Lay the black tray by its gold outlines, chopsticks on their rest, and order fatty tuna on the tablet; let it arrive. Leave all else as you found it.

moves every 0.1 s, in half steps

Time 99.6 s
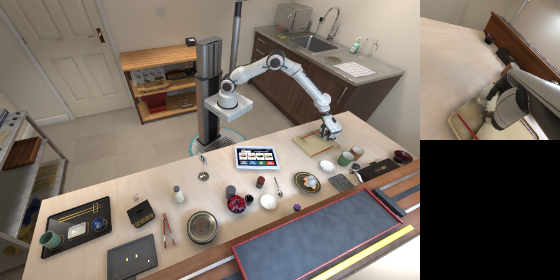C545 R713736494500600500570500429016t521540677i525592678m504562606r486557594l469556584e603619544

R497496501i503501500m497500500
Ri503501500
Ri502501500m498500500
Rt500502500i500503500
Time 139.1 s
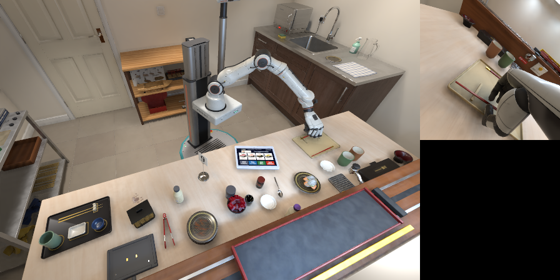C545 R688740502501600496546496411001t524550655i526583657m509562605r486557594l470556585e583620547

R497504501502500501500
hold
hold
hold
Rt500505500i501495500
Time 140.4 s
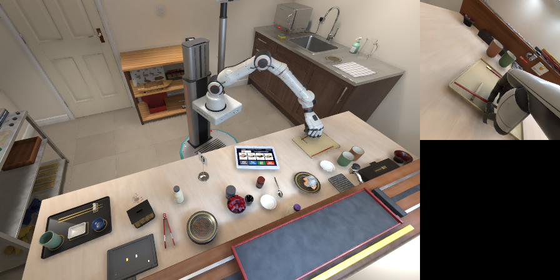C545 R688741502500600497546497411000t524555653i526577656m509561601r486557589l470557580e584620547

Rm500500495r500500496l501501497
Rm500500496r500501496l500501497
Rm500500496r500501496l500501497
Rm500500496r500501496l500501497
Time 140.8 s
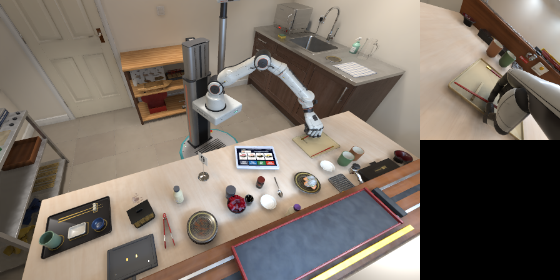C545 R688741502500600497546497411000t524556654i526577656m510561594r486558584l470558576e584620547

Rm500500496r500501496l500501497
Rm500501497l500501497
R498490499m500501497r499502498
R498472499
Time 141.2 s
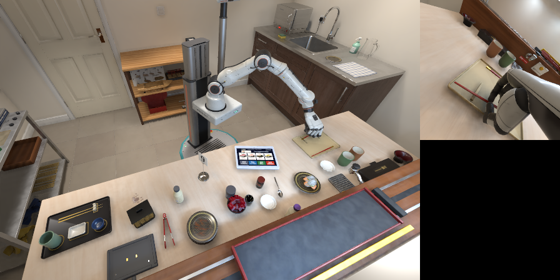C545 R688739502501600497546497411000t524556654i526577656m510562590r486560580l469559573e583620547

R496452495500498500500m500502498r499502499
R491432488499492502500
R485418470499486506500
R474416450498484508500
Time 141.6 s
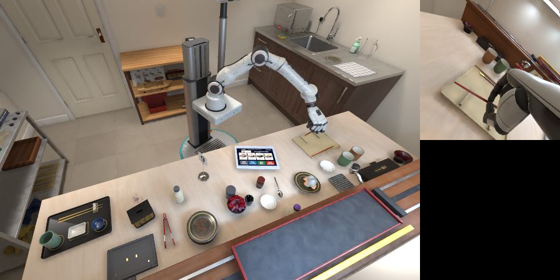C545 R687727498499600496551497414000t524556654i526577656m510564588r486561580l469559572e578614546

R462426431497482510500
R455434422497478510500
R452438420497478510500
R450442419497478510500
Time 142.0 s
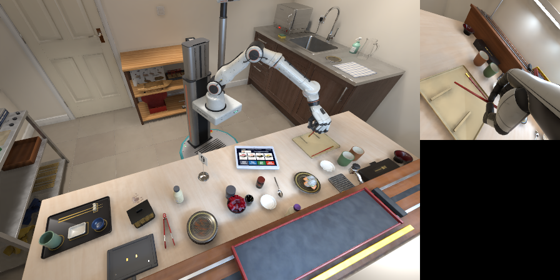C545 R676711480492599491565499424000t524556654i526577656m510564588r486561580l469559572e569606541

R447446420495476509500
R445448421495476509500
R442450421492476509500
R439452419492476509500
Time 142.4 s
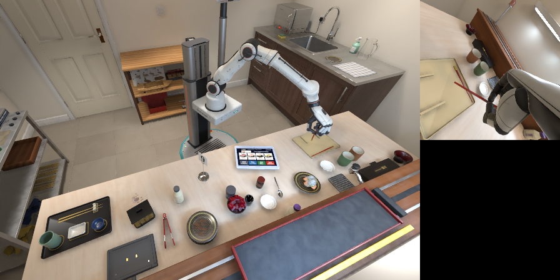C545 R664700462487598484578500438000t524556654i526577656m510564588r485561580l469559572e560601536

R438458421492476509500
R434460419491476507500
R430462421491476507500
R429466423491476507500
